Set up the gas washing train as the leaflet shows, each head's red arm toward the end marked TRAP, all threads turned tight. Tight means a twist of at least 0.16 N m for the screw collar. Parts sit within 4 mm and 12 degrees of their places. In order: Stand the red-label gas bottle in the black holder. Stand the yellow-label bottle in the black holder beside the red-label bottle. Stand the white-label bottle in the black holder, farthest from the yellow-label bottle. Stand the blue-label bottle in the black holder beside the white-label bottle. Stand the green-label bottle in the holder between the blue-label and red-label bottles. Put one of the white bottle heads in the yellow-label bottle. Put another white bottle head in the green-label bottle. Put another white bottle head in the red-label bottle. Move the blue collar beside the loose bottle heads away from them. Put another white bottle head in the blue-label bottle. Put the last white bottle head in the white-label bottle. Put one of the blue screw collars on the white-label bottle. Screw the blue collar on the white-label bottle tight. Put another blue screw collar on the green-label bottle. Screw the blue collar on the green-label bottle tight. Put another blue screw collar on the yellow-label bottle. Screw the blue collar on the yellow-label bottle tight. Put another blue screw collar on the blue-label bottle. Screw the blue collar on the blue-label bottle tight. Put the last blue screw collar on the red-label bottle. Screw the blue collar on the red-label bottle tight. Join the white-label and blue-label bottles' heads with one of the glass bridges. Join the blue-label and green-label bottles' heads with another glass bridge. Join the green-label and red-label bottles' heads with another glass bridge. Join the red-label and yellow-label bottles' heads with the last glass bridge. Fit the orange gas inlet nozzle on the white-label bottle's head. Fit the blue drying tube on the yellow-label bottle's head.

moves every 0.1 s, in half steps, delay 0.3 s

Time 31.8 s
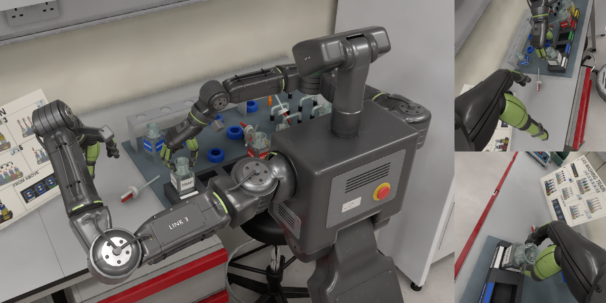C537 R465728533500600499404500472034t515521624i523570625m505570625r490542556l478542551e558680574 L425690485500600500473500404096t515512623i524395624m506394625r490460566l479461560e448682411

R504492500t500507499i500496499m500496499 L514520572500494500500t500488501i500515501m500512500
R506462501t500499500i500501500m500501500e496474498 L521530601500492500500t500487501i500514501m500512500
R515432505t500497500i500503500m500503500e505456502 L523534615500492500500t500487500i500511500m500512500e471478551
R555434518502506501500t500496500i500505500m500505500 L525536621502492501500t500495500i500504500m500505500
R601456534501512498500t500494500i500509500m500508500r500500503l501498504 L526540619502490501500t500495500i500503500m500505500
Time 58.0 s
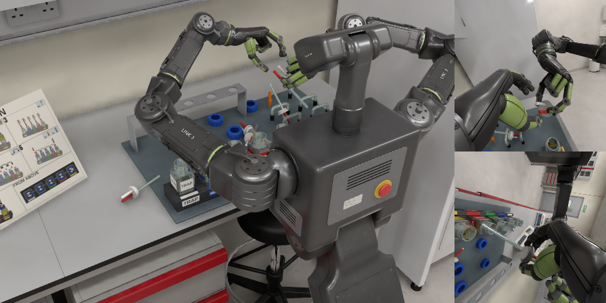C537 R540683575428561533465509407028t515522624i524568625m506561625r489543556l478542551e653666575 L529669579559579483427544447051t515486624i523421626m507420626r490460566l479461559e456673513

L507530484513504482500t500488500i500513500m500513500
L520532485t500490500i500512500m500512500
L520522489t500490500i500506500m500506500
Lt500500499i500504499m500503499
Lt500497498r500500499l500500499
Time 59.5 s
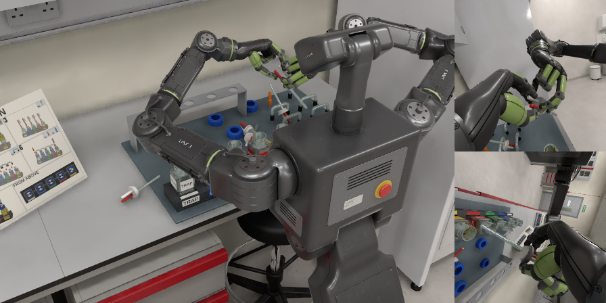C537 R540683575428561533464508407028t515522624i524568626m506561625r490542558l478541553e653666575 L532676577566574487431554451018t516472624i524440625m507438625r490459561l479460556e454683511

Rt500490499i500510499m500517499r500500502l500500501
Rt500492500i499512499m500518500r500500503
Rt500496500m500512500r500498506l501498503
Ri499502500l501498504
Rl500500503
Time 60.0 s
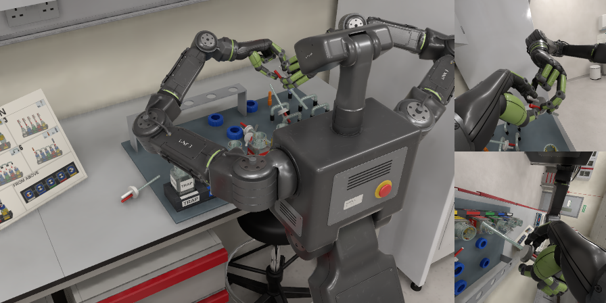C537 R540683576428561533464508407039t515517625i524574626m506568625r490542558l478541553e653666575 L532676577566574487431554452018t515472624i524440625m507438625r490459561l479460555e454683511

Rr500500502l500500503
R513488490
R539468480498502499500
R563466482484512497500r500500501 L504502495503500512500
R576486496462526492500 L514510493507498538500
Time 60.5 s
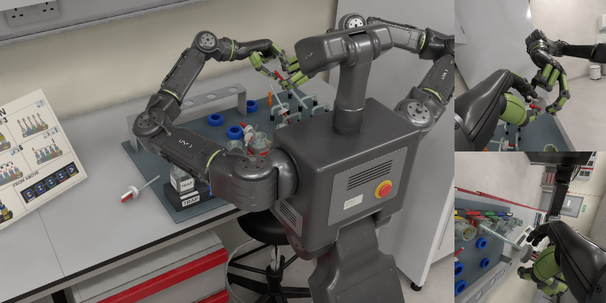C537 R540683576428561533464508407053t515513624i523581625m506580625r490540565l478540558e653666575 L533676577566574487431554452018t515472624i524440625m507438625r490459561l479460555e454683511

R580504511447540485500 L525516493509496559500
R581512520443548481500 L527518494511494568500e527394512
R582514523445552480500 L527520494513494569500e537392510
R580516522448556479500 L522520494515494566500
R579516520451560476500 L516516494511496549500
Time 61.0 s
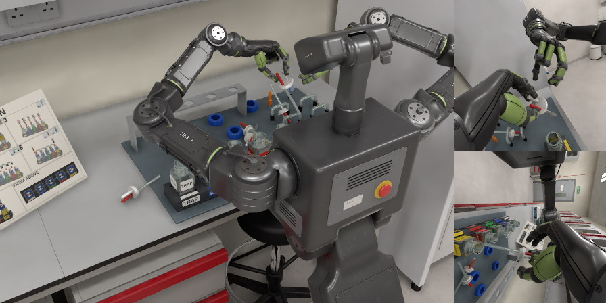C537 R557679575438573529448489416053t515513624i523581625m506580625r490541566l478540559e665671566 L534679577546588491420537452018t515472624i524440625m507438625r490459561l479460555e455673513

R579516520457562474500 L504506495505498524500
R576516521462564472500
R576516521465564469500
R576518521471564467500
R573516519477560468500
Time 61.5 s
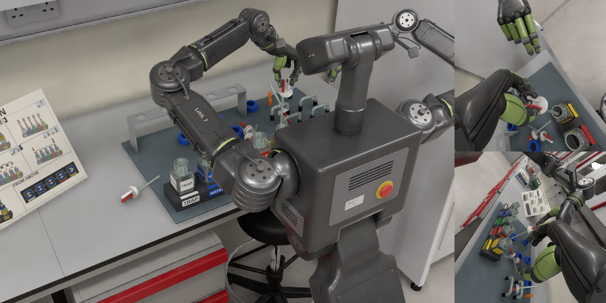C537 R581685581468593515410474466053t515513624i523581625m506580625r490541566l478540559e676678553 L539684577499600501413500450018t515472624i524440625m507438625r490459561l479460555e465652515

R553510513486544476500e502510496 Le505500504
R524504504494522489500
hold
R497498497
hold
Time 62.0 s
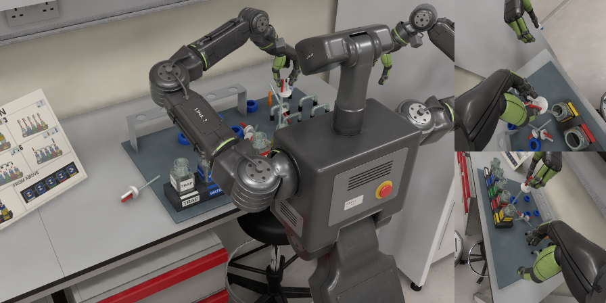C537 R602690586497600500403498523053t515513624i523581625m506580625r490541566l478540559e679682547 L538684577499600501413500450018t515472624i524440625m507438625r490459561l479460555e465652515

L500498496
hold
R498498495 L502498495
hold
hold
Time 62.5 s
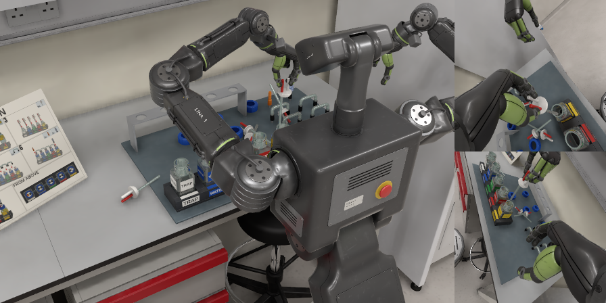C537 R602690586499600499403499526053t515513624i523581625m506580625r490541566l478540559e679682547 L538684577499600501413500450018t515472624i524440625m507438625r490459561l479460555e465653515

R500496496
hold
L499500497500498500500
R499498497 L503514499501490498500
L504530500502484496500
R499498497501500498500 L503550499501488498500
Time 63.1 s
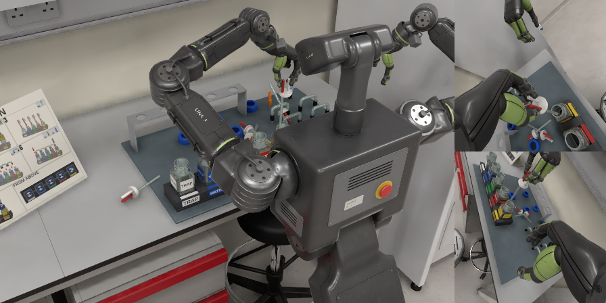C537 R602690586499600499403499525053t515513624i523581625m506580625r490541566l478540559e679682547 L538684577499600501413500450018t515472624i524440625m507438625r490459561l479460555e465652515

L499566497e491520500
L498572495
L496572494
L496564494
L496550494
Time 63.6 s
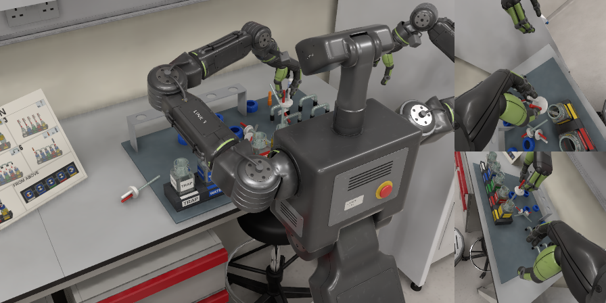C537 R602690586500600500403500525053t515513624i523581625m506580625r490541566l478540559e679682547 L539695577500600501418501443018t515472624i524440625m507438625r490459561l479460555e463655515

L498526495
L500506496
hold
hold
hold
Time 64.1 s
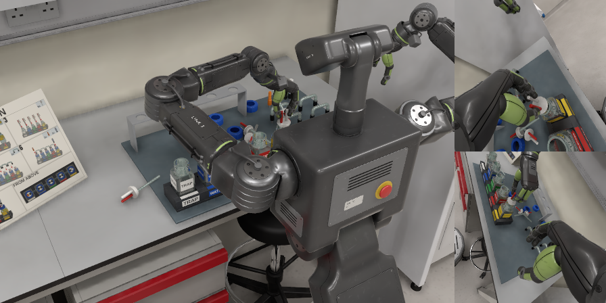C537 R602690586500600500403500525053t515513624i523581625m506580625r490541566l478540559e679682547 L538711577500600501418501443018t515472624i524440625m507438625r490459561l479460555e460663515

hold
L496498498
hold
L496496498
hold
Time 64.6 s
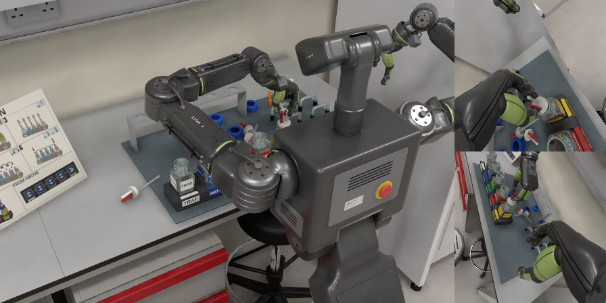C537 R602690586500600500403500525053t515513624i523581625m506580625r490541566l478540559e679682547 L538711577500600501418501443018t515472624i524440625m507438625r490459561l479460555e460663515

hold
hold
L502506496503502499500
L502512495
L500516496
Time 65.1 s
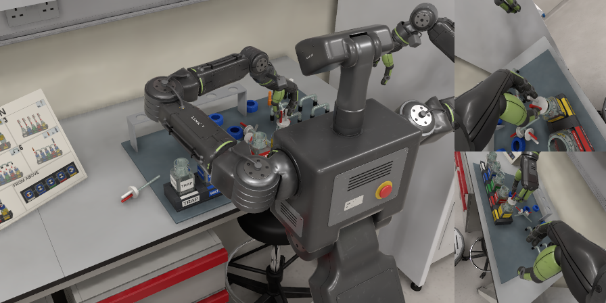C537 R602690586500600500403500525053t515513624i523581625m506580625r490541566l478540559e679682547 L538711577500600501418501443018t515472624i524440625m507438625r490459561l479460555e460663515

L499516497
L499510497
hold
hold
hold
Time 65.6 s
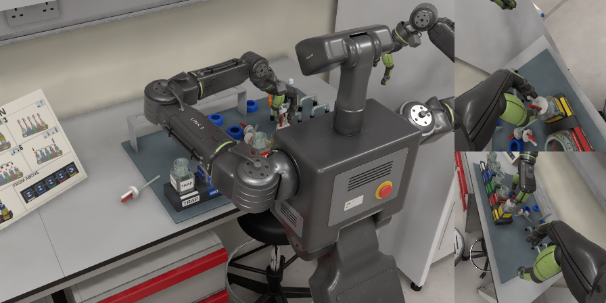C537 R602690586500600500403500525053t515513624i523581625m506580625r490541566l478540559e679682547 L538715577501600502418502443018t515472624i524440625m507438625r490459561l479460555e460665515

hold
L500500496
L500502496
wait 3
R477514516502522510500t500512500i500488500m500488500 Lt500497499i499500500m500502499
R455530537504546521500 L499498497t500501500i500495501m500497500r500500502l500501501
R441540548501558527500t500511500i500488500m500488500 Lt500505500i500489500m500491500r500501503l500500502
R434546554499566532500t500506500i500495500 L500494496t500507500i500489500m500490500r500502503l500500502e504492502
R434548556498566534500i500496500m500496500 L499466497i500491500m500492500r500501503l500500502e506480501
